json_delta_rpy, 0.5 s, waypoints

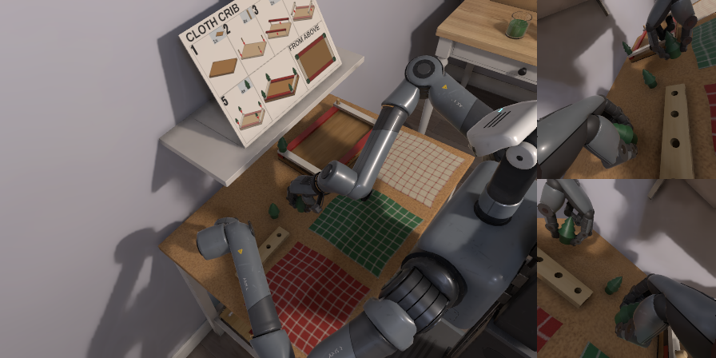R 495 70 64, 2 0 -100, 100 10 2, 19, tips 17 28 123, 25 64 125, 6 63 125, -13 42 57. L 560 287 51, 0 -1 -100, -71 71 -1, 19, tips 17 -28 123, 25 -64 125, 6 -63 124, -13 -42 57. Base. Camera 15 584 1058, 49 -41 -77, -72 -69 -9

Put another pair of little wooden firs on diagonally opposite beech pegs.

{"right": {"position": {"x": 29.7, "y": -72.4, "z": 26.8}, "rotation": {"roll": 0.3, "pitch": -1.3, "yaw": 9.8}, "grip": 0.04, "thumb": {"thumb_x": 1.0, "thumb_y": 13.5, "thumb_z": -3.5}, "index": {"index_x": -1.0, "index_y": -6.8, "index_z": -1.9}, "middle": {"middle_x": 0.0, "middle_y": -6.5, "middle_z": -2.4}, "ring": {"ring_x": 0.1, "ring_y": 0.5, "ring_z": -0.5}}, "left": {"position": {"x": -27.6, "y": -34.4, "z": 40.4}, "rotation": {"roll": -1.5, "pitch": -1.5, "yaw": -4.3}, "grip": 0.05, "thumb": {"thumb_x": 2.0, "thumb_y": -17.4, "thumb_z": -4.8}, "index": {"index_x": -1.0, "index_y": 10.7, "index_z": -3.1}, "middle": {"middle_x": 0.0, "middle_y": 6.9, "middle_z": -2.8}, "ring": {"ring_x": 0.2, "ring_y": 0.8, "ring_z": 0.4}}, "base": {"forward": -0.1, "left": 0.0, "turn_left": 0.0}}
